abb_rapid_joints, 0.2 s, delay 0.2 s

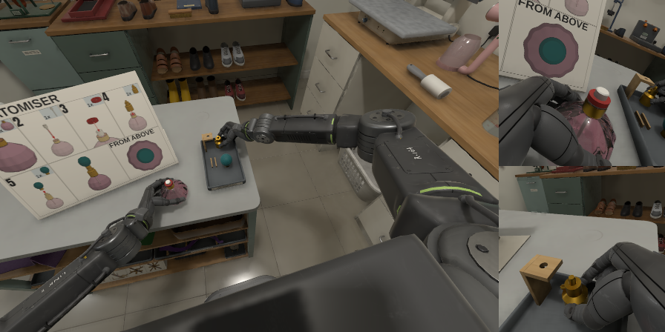R joints 69 36 -98 79 60 -12 76, 615 -55 34, 0 71 -70, 100 1 0, 12, tips 12 22 104, 12 57 105, 6 36 55, -8 34 50, -18 33 45. L joints 8 53 -48 119 -17 -28 135, 459 115 35, 33 -82 -47, -93 -38 0, 67, tips 14 2 104, 18 -76 106, 3 -80 105, -10 -79 102, -23 -75 92. Torso joints 728. Base. Camera 122 -20 568, 55 -16 -82, -28 -96 0
T_ROB_R: MoveAbsJ [68.8,35.9,-97.7,79.4,60.4,-12.0,76.2], vmax, fine, tool0;
T_ROB_R: g_MoveTo 11.8;
T_ROB_R: Set_thumb [12.3,22.3,104.3];
T_ROB_R: Set_index [12.2,57.0,105.1];
T_ROB_R: Set_middle [5.7,36.5,54.8];
T_ROB_R: Set_ring [-8.1,33.8,50.2];
T_ROB_R: Set_little [-17.6,32.9,45.3];
T_ROB_L: MoveAbsJ [7.6,52.6,-47.7,119.3,-17.3,-27.5,135.2], vmax, fine, tool0;
T_ROB_L: g_MoveTo 67.1;
T_ROB_L: Set_thumb [13.8,1.7,104.4];
T_ROB_L: Set_index [18.1,-75.7,105.6];
T_ROB_L: Set_middle [3.5,-80.4,105.5];
T_ROB_L: Set_ring [-10.0,-78.7,102.4];
T_ROB_L: Set_little [-22.9,-74.8,91.7];
Set_torso [728.4];
Set_base [0.0,0.0,0.0];

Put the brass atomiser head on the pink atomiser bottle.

T_ROB_R: MoveAbsJ [79.4,37.9,-106.9,81.5,95.7,-10.5,46.5], vmax, fine, tool0;
T_ROB_R: g_MoveTo 0.2;
T_ROB_R: Set_thumb [15.6,46.3,95.8];
T_ROB_R: Set_index [16.6,33.0,95.8];
T_ROB_R: Set_middle [5.7,37.0,53.7];
T_ROB_R: Set_ring [-8.1,34.3,48.7];
T_ROB_R: Set_little [-17.6,34.0,44.0];
T_ROB_L: MoveAbsJ [7.7,52.5,-47.8,119.1,-17.2,-27.5,135.2], vmax, fine, tool0;
T_ROB_L: g_MoveTo 52.5;
T_ROB_L: Set_thumb [11.8,-23.4,104.4];
T_ROB_L: Set_index [17.0,-61.8,105.6];
T_ROB_L: Set_middle [3.5,-71.7,105.4];
T_ROB_L: Set_ring [-9.0,-73.7,102.4];
T_ROB_L: Set_little [-22.8,-74.8,92.1];
Set_base [0.0,-0.1,0.0];
